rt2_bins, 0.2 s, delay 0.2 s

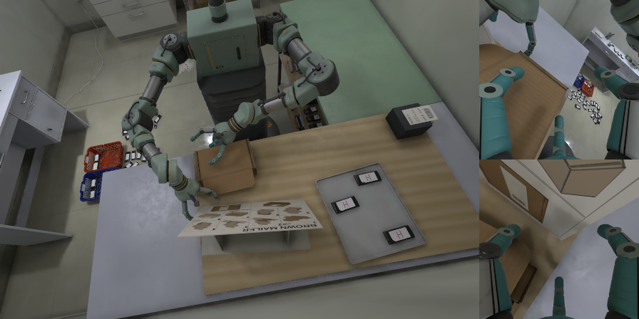R 657 -211 900, 21 15 -97, 8 -99 -14, 131, tips 0 -74 147, 63 37 146, -63 37 146. L 458 -151 975, 25 -86 -45, -34 -52 79, 120, tips 0 68 146, 59 -34 147, -59 -34 147. Base. Camera 924 43 1785, -43 -7 -90, 12 98 -13

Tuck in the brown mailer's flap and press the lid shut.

0 127 128 125 128 130 129 21 128 128 128 128 128 128 128 128 128 129 127 129 128 125 129 40 128 128 128 128 128 128 128 128 128 128 128 128
